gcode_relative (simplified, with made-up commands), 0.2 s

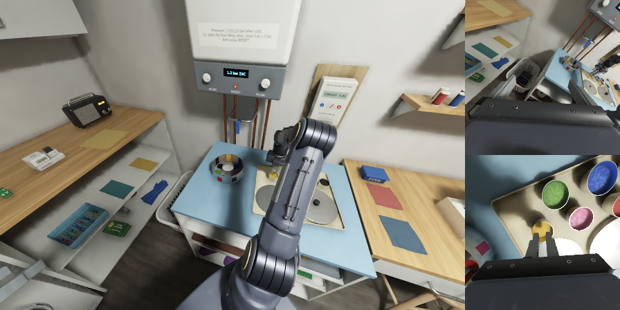R 320 -618 854, 0 0 -100, -92 -39 0, 13. L 396 230 1088, 58 -70 -41, -61 -71 35, 110. Base. Head -41 41. Camera 35 -57 1487, 56 -49 -66, -66 -75 0

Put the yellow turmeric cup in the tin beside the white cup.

T1 G91 G1 X-0.2 Y-0.1 Z-9.9 A0.4 B-0.2 C0.0 S13.1
